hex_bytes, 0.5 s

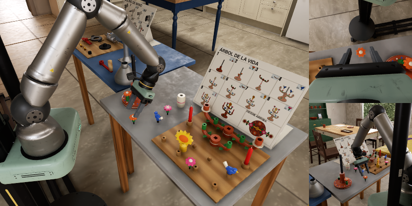R -98 637 788, -45 85 -28, -53 -1 85, 56. Base. Camera 1514, 0 60 80, 100 1 0

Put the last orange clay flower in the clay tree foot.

7E07F98348008008007D9800800800
